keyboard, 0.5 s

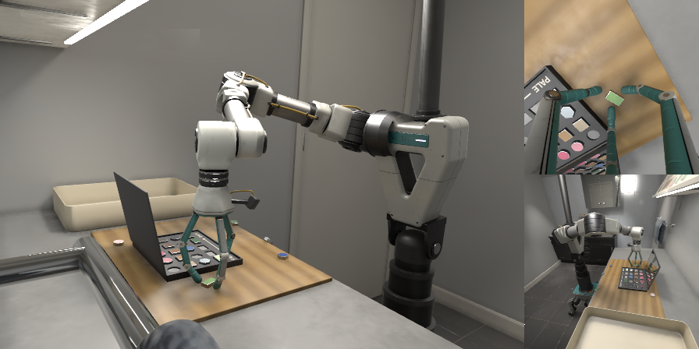R -90 366 758, 0 100 0, -52 0 -85, 40, tips 0 -27 200, 23 13 199, -23 13 200. Base. Camera 1228, 1 18 98, 100 -4 0

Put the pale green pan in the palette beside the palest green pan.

> d1 r27
